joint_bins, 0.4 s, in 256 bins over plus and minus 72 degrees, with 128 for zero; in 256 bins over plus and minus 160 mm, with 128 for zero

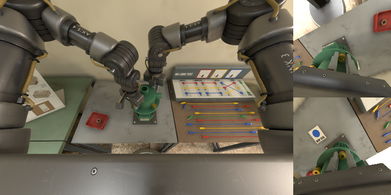R joints 110 4 -115 97 -64 16 26, 502 -43 212, 0 0 -100, -39 -92 0, 24. L joints 111 7 -111 125 -63 7 168, 387 68 211, 0 0 -100, 61 79 0, 24. Torso joints 723. Base. Head 0 55. Camera 122 0 668, 57 0 -82, 0 -100 0

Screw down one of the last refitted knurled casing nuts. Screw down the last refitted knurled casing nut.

125 129 134 128 121 126 172 0 128 128 128 128 128 128 91 0 128 128 128 128 128 128
